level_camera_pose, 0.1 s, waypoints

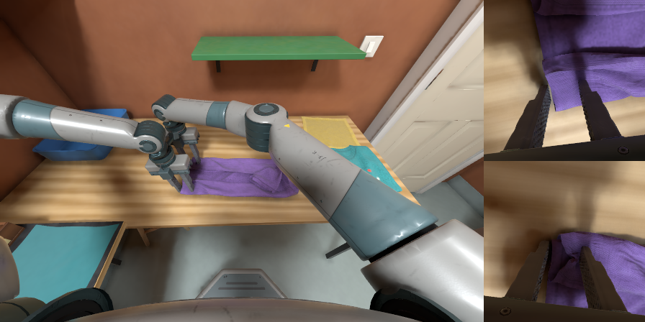R -218 542 474, 10 100 0, 99 -10 -2, 42. L -218 541 332, 11 99 0, 99 -11 -2, 39. Base. Head 0 49. Camera 557, 0 75 66, 100 0 0
R446635368510600500599490498042 L446635333511599500599489498039 B500500500 E500500

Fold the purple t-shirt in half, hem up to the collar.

R447636368510599499599490497030 L446636333511599499599489497029 E499500
